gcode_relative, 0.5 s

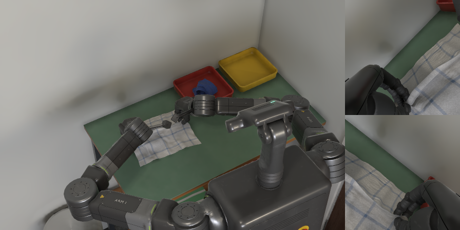R 567 -31 41, 6 0 -100, 100 4 6, 0, tips 16 41 123, 23 54 125, 6 51 124, -10 42 57, -22 42 51. L 566 158 41, 7 0 -100, -99 15 -7, 0, tips 15 -40 123, 24 -52 125, 7 -52 125, -10 -42 57, -22 -41 51. Base. Camera -581 574 1588, 58 -29 -76, -45 -89 -1

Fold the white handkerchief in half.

T1 G91 G1 X-0.6 Y-0.7 Z18.5 A-0.1 B-2.0 C0.0 S0.0
T1 M100 (ring) 0.1 1.0 -0.3
T2 G91 G1 X-0.1 Y0.9 Z19.3 A-0.5 B-1.9 C0.1 S0.0
T2 M100 (ring) 0.6 -1.2 -1.3
